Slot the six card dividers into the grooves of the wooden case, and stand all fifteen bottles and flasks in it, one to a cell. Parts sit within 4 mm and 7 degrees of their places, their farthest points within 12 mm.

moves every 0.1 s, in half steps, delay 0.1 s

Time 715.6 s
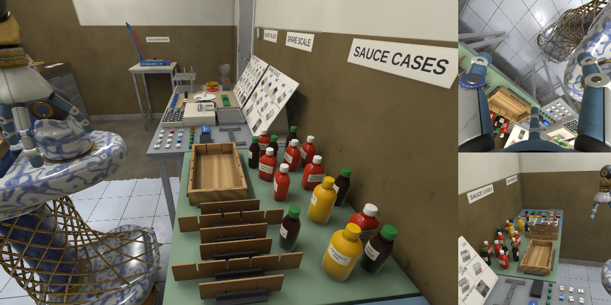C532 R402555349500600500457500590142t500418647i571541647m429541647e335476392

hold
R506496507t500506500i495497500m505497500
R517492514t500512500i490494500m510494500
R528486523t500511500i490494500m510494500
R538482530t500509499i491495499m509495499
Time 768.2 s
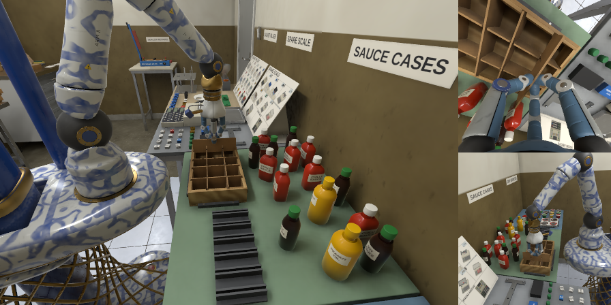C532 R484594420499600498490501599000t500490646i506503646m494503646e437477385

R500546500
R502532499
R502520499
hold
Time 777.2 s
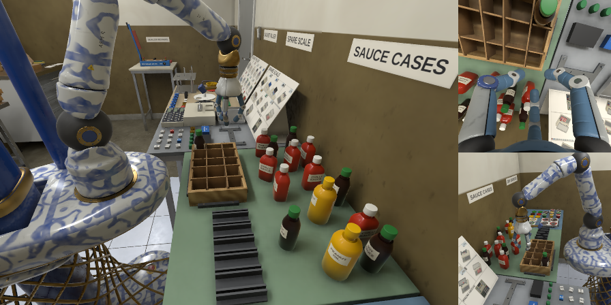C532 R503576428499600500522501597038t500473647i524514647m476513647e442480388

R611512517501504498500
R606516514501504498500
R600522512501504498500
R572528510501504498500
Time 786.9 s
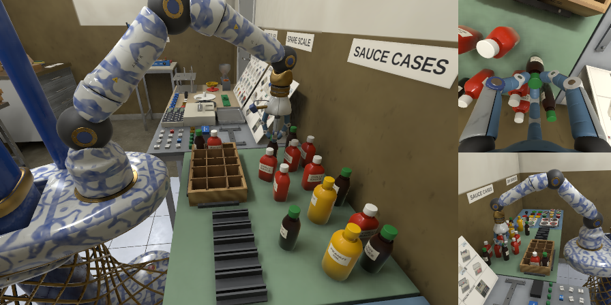C532 R538586416500600500518500598018t500483646i516509646m486508647e465495391

R468436491
R443432484
R422440475
R409456473
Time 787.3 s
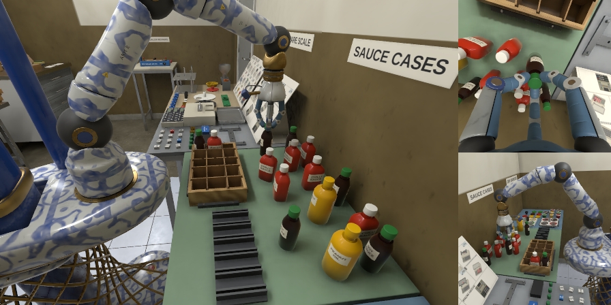C532 R525571412501600500517499598018t500483646i516509646m486508647e454485386

R402470471499500502500
R398480472
R397486470
R397490470
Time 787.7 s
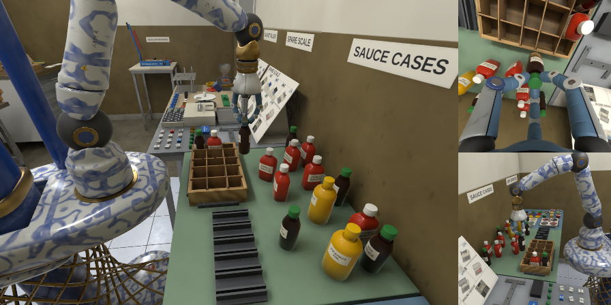C532 R506568407501600500517500598018t500483646i516509646m486508647e435475378

R397494470
R397496470499500504500
R398498472
R407502475
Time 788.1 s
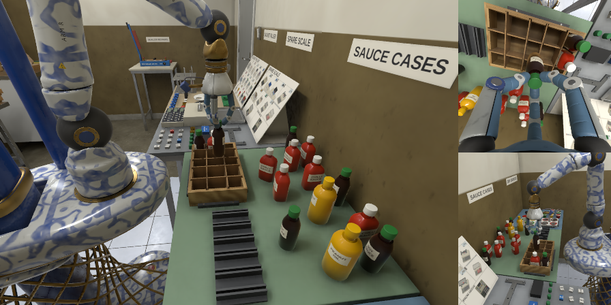C532 R485567400500600500518500598018t500483646i516509646m486508647e418472368

R427508480
R452510485
R477508494
hold
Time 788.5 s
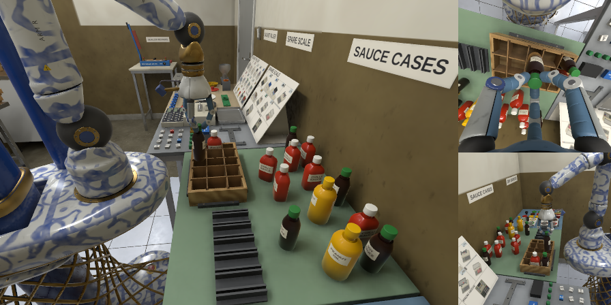C532 R473569397499600500518500598018t500483646i516509646m486508647e409471362

hold
hold
R501504498
R501512498502500499500
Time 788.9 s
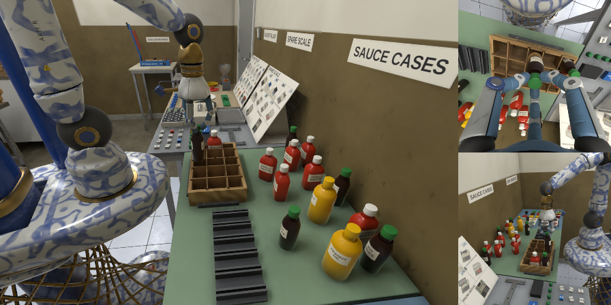C532 R473569397499600500517501598018t500483646i516509646m486508647e409471363

R501520498
R500524500
R500534500
R500544500
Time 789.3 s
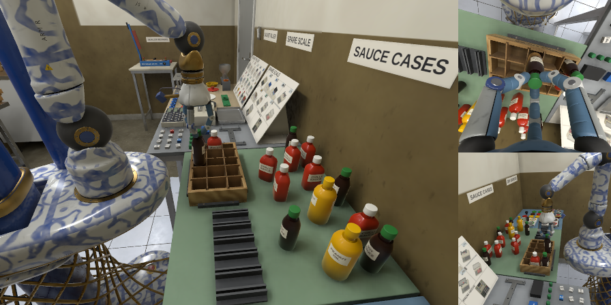C532 R474575397499600500517500598018t500483646i516509646m486508647e412471364

R500550500
R500548500
R500534500
R500520500
